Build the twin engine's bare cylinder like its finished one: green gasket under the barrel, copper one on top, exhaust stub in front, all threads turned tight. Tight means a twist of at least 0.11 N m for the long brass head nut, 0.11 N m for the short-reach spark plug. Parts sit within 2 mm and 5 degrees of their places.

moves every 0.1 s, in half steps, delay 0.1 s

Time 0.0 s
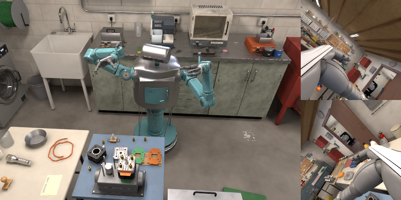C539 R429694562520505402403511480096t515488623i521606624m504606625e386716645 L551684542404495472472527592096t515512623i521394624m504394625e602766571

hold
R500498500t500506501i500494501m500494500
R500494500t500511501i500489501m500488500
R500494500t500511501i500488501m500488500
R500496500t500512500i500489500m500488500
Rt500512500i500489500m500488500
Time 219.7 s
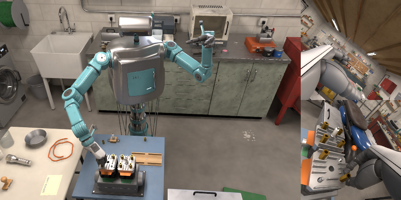C539 R434765437500600500576500435000t506538624i522555624m506545570e385715516 L554623502420495440441527577096t515512623i521394624m504394625e584704565

hold
Rt515515494i498487494
hold
Rt507511496i501488495
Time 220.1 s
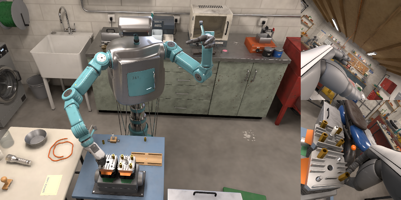C539 R433765436500600500575500434000t511538623i517557625m506545570e385715516 L554623502420495440441526577096t515512623i521394624m504394625e584704565

Rt506501500i500498499
Rt506492501i498506500
Ri499506500
hold
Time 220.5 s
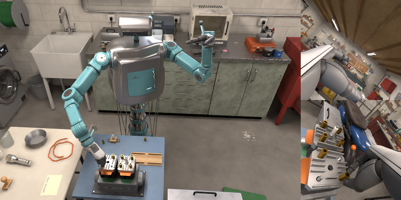C539 R433764437500600500575500434007t515532624i515562624m506545570e385715516 L554623502420495440441527577096t515512623i521394624m504394625e584704565

Rt501498500
hold
hold
Rm500499501
Rt499500501i499501501m500499504
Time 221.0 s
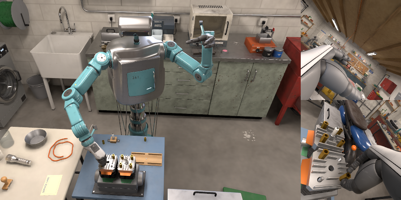C539 R434765437500600500575500434010t516530624i516564625m506545570e385715516 L554623502420495440441527577096t515512623i521394624m504394625e584704565

Rm500499504
R500500500500502500500t499500500m500500502
R500500500500508500500i500499500m500500501
R500500500500512500500
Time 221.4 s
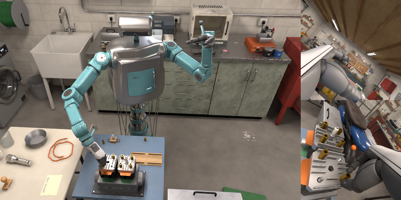C539 R434764437500600500574500432010t515530624i515565626m506544574e384715516 L554623502420495440441527577096t515512623i521394624m504394625e584704565

R500500500500514500500
R500500500500512500500
hold
hold
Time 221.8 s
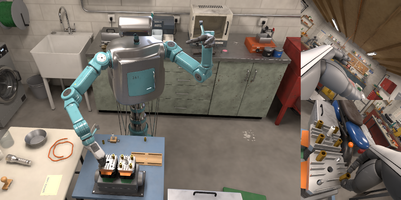C539 R434764437500600500568500427010t515530624i515564626m506544574e383715517 L554623502420495440441527577096t515512623i521394624m504394625e584704565

Rt500501500i500498500
Rt500505500i501494500
hold
Rt500504500i501494500
Rt500501500i500498500
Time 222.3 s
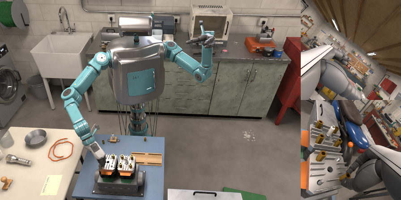C539 R433764437500600500568500427004t515533624i516560626m506544574e383715517 L554623502420495440441527577096t515512623i521394624m504394625e584704565

Rt501506498i501493497m500500499
Rt501512496i502487495m500500497
Rt502515495i503484494
Rm500500497
Rm500500497
Rm500500497
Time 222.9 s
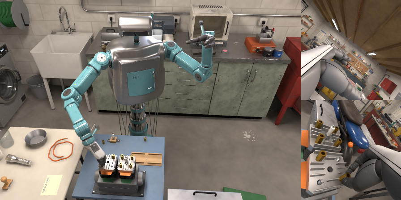C539 R433765437500600500568500427002t515534624i517558625m506544570e383715517 L554623502420495440441527577096t515512623i521394624m504394625e584704565

Rm500500497
hold
Rm500500497
hold
Rt501515495m500500497
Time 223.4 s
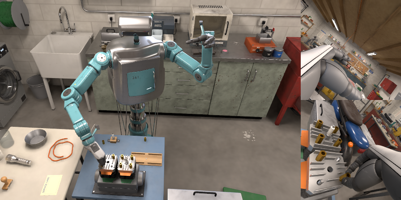C539 R433765437500600500568500427002t515534624i517558625m507544566e383715517 L554623502420495440441527577096t515512623i521394624m504394625e584704565

hold
hold
Rm500501498
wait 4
Rt502512496i502488496m500500501
Rt500499499i500501499m500500502
Rt499495500i500505500m500500503
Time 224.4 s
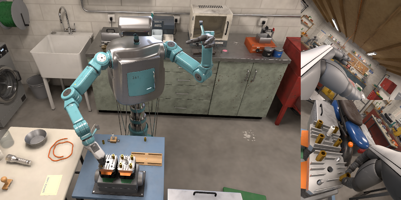C539 R433765437500600500568500427003t516534624i517559625m507545563e383715517 L554623502420495440441527577096t515512623i521394624m504394625e584704565

Rt496496500i504503500
Rt492500500i508500500m500500502
Rt490504500i510496500m500499502
Rt491506500i508495500
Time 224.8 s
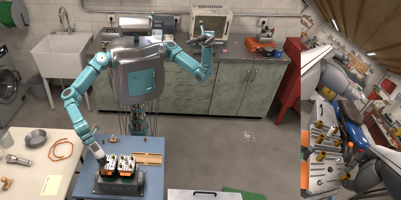C539 R434764437500600500568500427006t508532624i525560625m507545566e383715517 L554623502420495440441527577096t515512623i521394624m504394625e584704565

Rt498508500i501493499
Rt507512499i495488497m500500501
Rt512514497i492485495
Rt514509498i495489496m500500501
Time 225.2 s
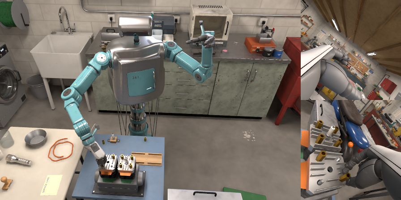C539 R434764437500600500568500427000t506539624i525554625m507544568e383715517 L554623502420495440441527577096t515512623i521394624m504394625e584704565

Ri496490496
Rt514510498
Rt514511497i496488495m500500501
Rt515512495i496488494
Rt515513495i496487494
Rt515514495
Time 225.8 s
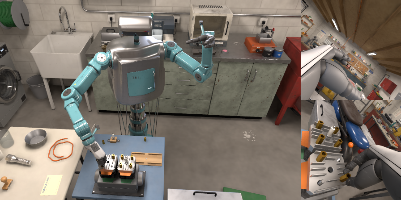C539 R434765437500600500569500427000t505538623i522554625m507544569e383715517 L554623502420495440441527576096t515512623i521394624m504394625e584704565

Rt515515495i497486494
hold
Rt512497501i496503500
Rt513495501i497506501
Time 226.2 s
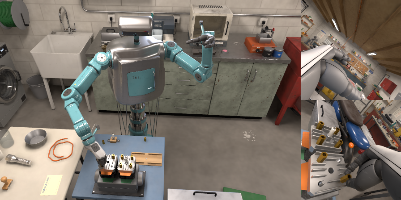C539 R434765437501600500569500428000t505536623i518555625m507544569e384715517 L555623502420495440441527576096t515512623i521394624m504394625e584704565

Rt512494501i498506500
Rt503497500i501503500
Rt494499500i507501500
Rt489503500i511497500
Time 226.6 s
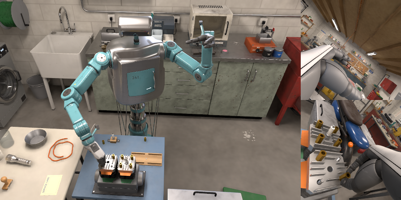C539 R433764437500600500568500427008t516530624i517562626m507544569e383715517 L554623502420495440441527577096t515512623i521394624m504394625e584704565

Rt488506500i511494500
Rt494508499i505493499
Rt503511499i498490498
Rt510514497i493486495
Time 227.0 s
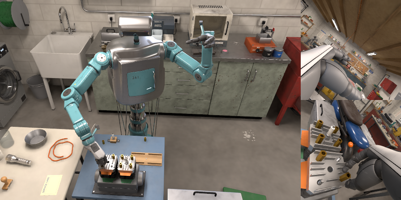C539 R433764437500600500568500427000t504537624i528555625m507544569e383715517 L554623502420495440441527577096t515512623i521394624m504394625e584704565

Rt512514497i493486494
Rt513508498i495490496
Rt514509498
Rt514510497i496489495
Rt514511496i496488494
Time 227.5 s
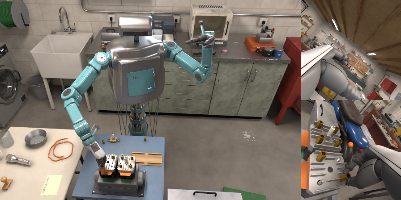C539 R434764437500600500568500427000t507538624i523554625m507544569e383715517 L554623502420495440441527577096t515512623i521394624m504394625e584704565

Rt514513495i496487494
Rt514514495
Rt515514495i497486494
Rt515515495
Ri498486494
Rt512510497i498491496
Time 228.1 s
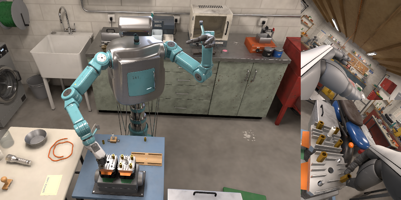C539 R434765437501600500569500427000t505537623i519555625m507544569e383715517 L555623502420495440441527576096t515512623i521394624m504394625e584704565

Rt512500500i497501499
Rt514493501i497508500
Rt510493501
Rt505496500
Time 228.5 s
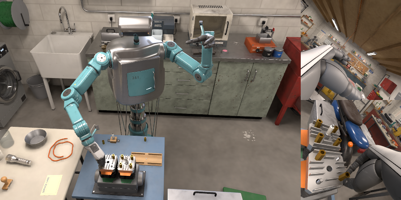C539 R433764437500600500568500427007t516531624i516562625m507544569e383715517 L554623502420495440441527577096t515512623i521394624m504394625e584704565

Rt500498500i501501500
Rt498499500
Rt500501500i499500500
Rt499500500i499501500m500500502
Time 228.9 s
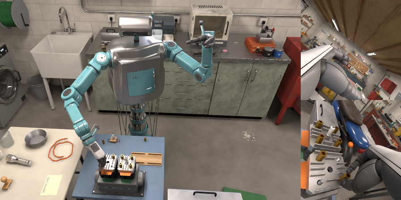C539 R433764437500600500568500427008t516530624i516563625m507544569e383715517 L554623502420495440441527577096t515512623i521394624m504394625e584704565

Rm500499504
hold
R500490500t499495500i499505500m500500503
R500466500500502500500
R509450515500504500500i500504500
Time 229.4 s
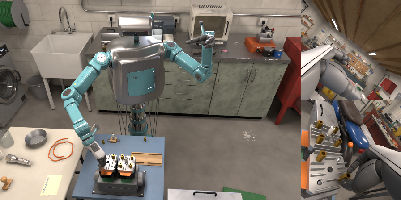C539 R434763437500600500568500427012t515528624i515566625m507544573e383714517 L554623502420495440441527577096t515512623i521394624m504394625e584704565

R529452546500508500500
R549466577500512500500
R563484601500516500500
R571496611500518500500
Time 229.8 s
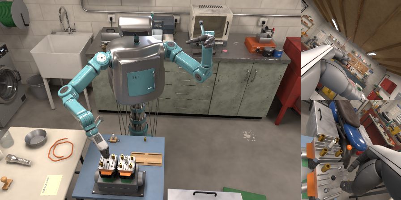C539 R441754448500600500563500422016t515526624i515568625m507544574e376712521 L554623502420495440441527577096t515512623i521394624m504394625e584704565

R574500615502520500500
R574502617502522500500
R574508615502524498500
R573522613502524498500e543542491
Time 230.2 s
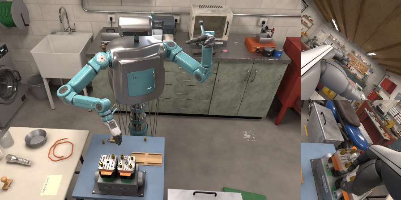C539 R456754472499600499550500414016t515526624i515568625m507544574e378717522 L554623502420495440441527577096t515512623i521394624m504394625e584704565

R569542607500524500500e557554492
R565560601500526500500
R560576594502526500500
R556586588502524500500
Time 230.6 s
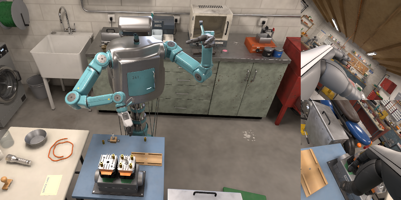C539 R471764494500600500534500406016t515526624i515568625m507544574e392731522 L554623502420495440441527577096t515512623i521394624m504394625e584704565

R554590586500522500500
R554590586500520500500
R554590584500520500500e571564547
R551588578500516500500e565554548
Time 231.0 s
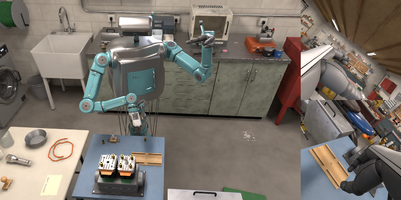C539 R482783513500600500518500402016t515526624i515568625m507544574e407746531 L554623502420495440441527577096t515512623i521394624m504394625e584704565

R544582567500512500500e553544548
R529572550500510500500e537532541
R514558525
R504540506
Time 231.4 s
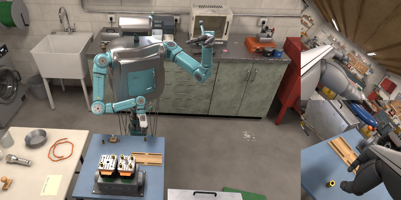C539 R490800525499600500509500400016t515525624i515568625m507544574e416753539 L554623502420495440441527577096t515512623i521394624m504394625e584704565

R500520500
hold
hold
hold
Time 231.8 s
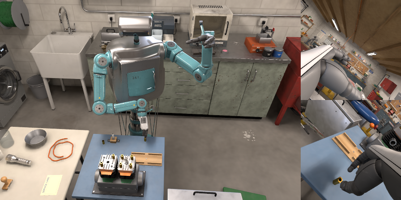C539 R490804526500600500509500400016t515525624i515568625m507544574e416754540 L554623502420495440441527577096t515512623i521394624m504394625e584704565

R500520500500502498500
R502540500t501505499i501495499m500500499
R502546502t500501500i500499500m499500500
R500536500t500506499i500494499m500500499
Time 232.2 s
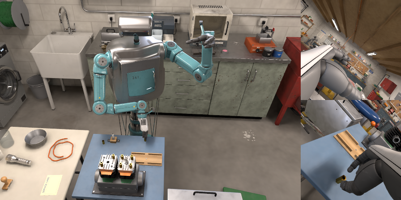C539 R491810526500600500508500400012t515528623i516566625m506544573e416755542 L554623502420495440441527577096t515512623i521394624m504394625e584704565

R500522500t501511497i501489497m500500497
Rt500500501i499500500m500500501
Rt500494502i499506502
Rt499495502i499504502
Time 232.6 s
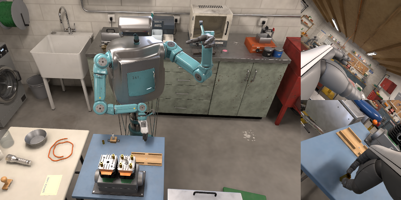C539 R491813526500600500508500400009t515530624i515564625m506544574e416755542 L554623502420495440441527577096t515512623i521394624m504394625e584704565

Rt501506499i501494499m500500499
Rt500503500i500498500m500500501
Rt500505500i500496500m500500501
Rm500500501
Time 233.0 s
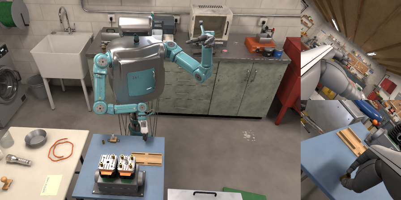C539 R491813526500600500508500400006t516532624i516562625m506544574e416755542 L554623502420495440441527577096t515512623i521394624m504394625e584704565

Rt499503500i500496500
Rt500499500i500499500
Rt501505498i501494498m500500499
Rt501512496i502489496m500500497
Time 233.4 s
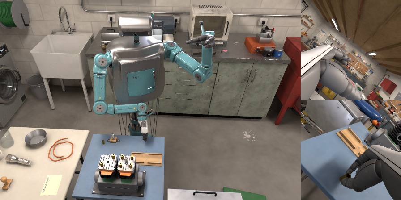C539 R491813526500600500508500400004t515533624i516559625m506544574e416755542 L554623502420495440441527577096t515512623i521394624m504394625e584704565

Rt501516495i502486495
Rt501514495m500500497
Rm500500497
Rm500500497
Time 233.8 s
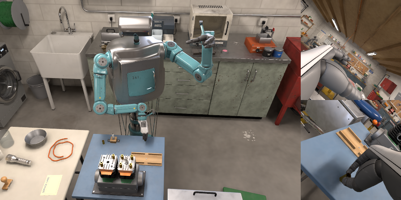C539 R491813526500600500508500400001t515535623i516559625m506544571e416755542 L554623502420495440441527577096t515512623i521394624m504394625e584704565

Rt502513496m500500497
hold
R500496500m500500497
R498476496e497492488
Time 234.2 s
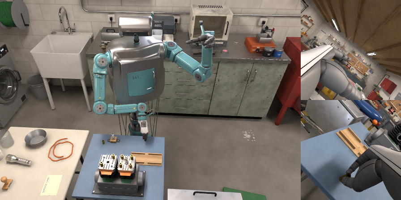C539 R491813526500600500508500400002t515535624i516559625m507544567e416755542 L554623502420495440441527577096t515512623i521394624m504394625e584704565

R493452489m500500497e491488479
R476440468500498500500e472480468
R460440443500496500500m500500497e453470461
R447442428500496500500e441460458
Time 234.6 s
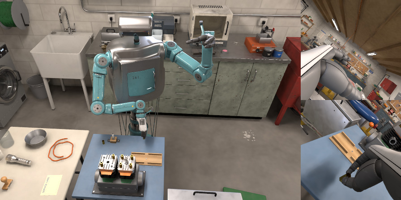C539 R486802519500600500509500400002t516535624i516559625m507544564e410751536 L554623502420495440441527577096t515512623i521394624m504394625e584704565

R443444422500496500500e437454460
R441446420500494500500e434450461
R441446420500492500500e434446467
R441446420500492500500e438444472
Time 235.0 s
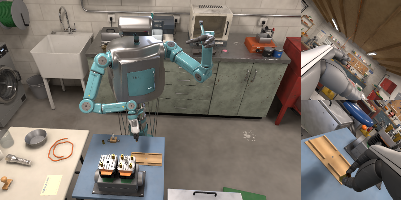C539 R473790503501600500514500401002t516535624i516559625m507544563e396741528 L554623502420495440441527577096t515512623i521394624m504394625e584704565

R441446420500494500500e439440476
R441446420500494500500
R441446420500492500500
R441448420500492502500
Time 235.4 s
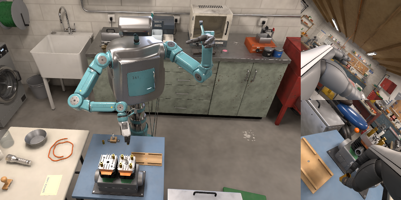C539 R461778486501600500519500402002t516535624i516559625m507544563e383728525 L554623502420495440441527577096t515512623i521394624m504394625e584704565

R441446420500494500500
R443446420500494500500
R441446420498494500500
R443446422498494500500
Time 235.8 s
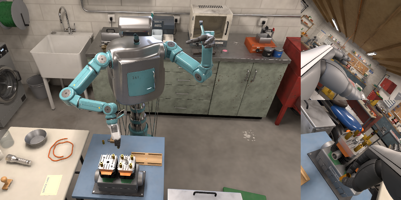C539 R449767469500600500524500403002t516535624i516559625m507544563e375717524 L554623502420495440441527577096t515512623i521394624m504394625e584704565

R443448424500494500500
R447452428500496500500
R452460435500496500500
R467488454
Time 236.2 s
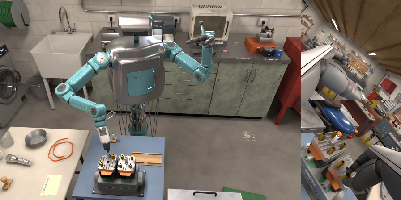C539 R437757454500600500527500404002t516535624i516559625m507544563e373711523 L554623502420495440441527577096t515512623i521394624m504394625e584704565

R482514475e500494498
R493518491
R498506498498500500500
hold
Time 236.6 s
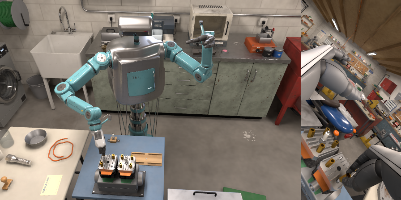C539 R435759451500600500528500404002t516535624i516559625m507544563e373710523 L554623502420495440441527577096t515512623i521394624m504394625e584704565

hold
hold
R500504500
R498510500
R498512500
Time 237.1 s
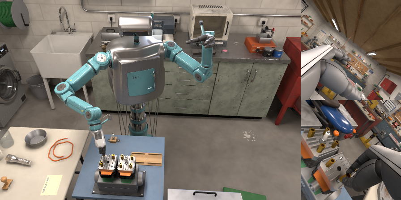C539 R435760451500600500528500404002t516535624i516559625m507544563e373710523 L554623502420495440441527577096t515512623i521394624m504394625e584704565

R500512498
R500512498
R500512500
R500512502
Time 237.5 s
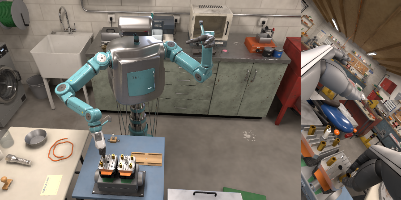C539 R434762450500600500528500404002t516535624i516559625m507544563e373711523 L554623502420495440441527577096t515512623i521394624m504394625e584704565

R500510500
hold
R500500498
R500500500
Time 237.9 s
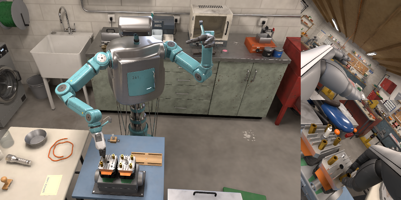C539 R435763451501600500528499404002t516535624i516558625m507544563e373711523 L554623503420495440441527576096t515512623i521394624m504394625e584704565

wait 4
Rt501512496i502489496
Rt501504498i501496498m500500501
Rt500495500i500505500m500500502
Rt498496500i501504500m500500503
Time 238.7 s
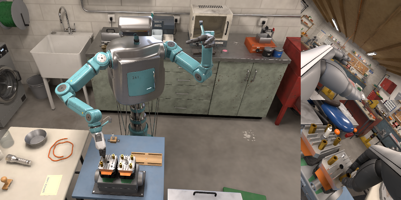C539 R435763451500600500528500404004t516533624i516560625m507544564e373711523 L554623502420495440441527577096t515512623i521394624m504394625e584704565

Rt494498500i505502500m500500503
Rt490502500i509498500
Rt490505500i510496500m500500502
Rt494506500i506495500
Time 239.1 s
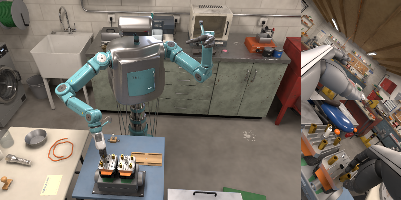C539 R435763451500600500528500404004t506533624i525560625m507544567e373711523 L554623502420495440441527577096t515512623i521394624m504394625e584704565

Rt501508500i500493499m500500502
Rt507510499i496490498
Rt509511498i495488497
Rt510507499i496493498
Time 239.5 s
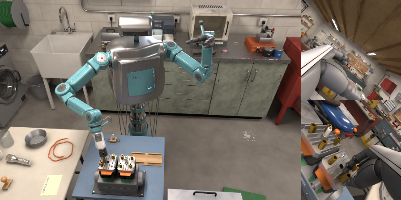C539 R434763451500600500528500404000t506538624i525554625m507544569e373711523 L554623502420495440441527577096t515512623i521394624m504394625e584704565

hold
Rt510508498i496493497
Rt510509497m500500501
R500502500t510510496i497492496
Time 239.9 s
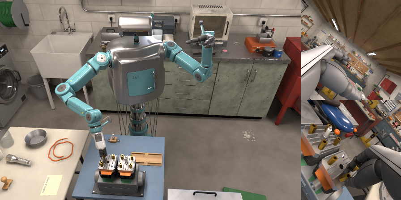C539 R435763451501600500528500404000t509536625i522556626m507544569e373711523 L554623502420495440441527577096t515512623i521394624m504394625e584704565

Rt510511496i497491496
Ri497490496
Rt508512496
hold
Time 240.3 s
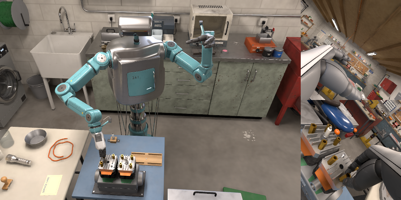C539 R434763450501600500528500404002t514534624i517558625m507544570e373711523 L554623502420495440441527577096t515512623i521394624m504394625e584704565

Rt503499499i499502499
Rt503496499i499505499
Rt502496500
Rt496498500i502503500
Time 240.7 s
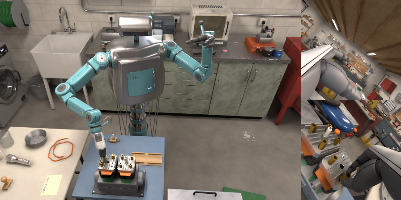C539 R435763451500600500528500404007t517531624i516562624m507544570e373711523 L554623502420495440441527577096t515512623i521394624m504394625e584704565

Rt491501500i507500500
Rt488504500i510496501
Rt490505500i509495500
Rt497507499i503493499
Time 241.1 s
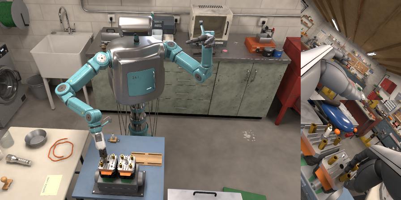C539 R435763451500600500528500404004t505534624i526560625m507544570e373711523 L554623502420495440441527577096t515512623i521394624m504394625e584704565

Rt505510499i498491498
Rt509512498i495488497
Rt510508499i495492498
hold
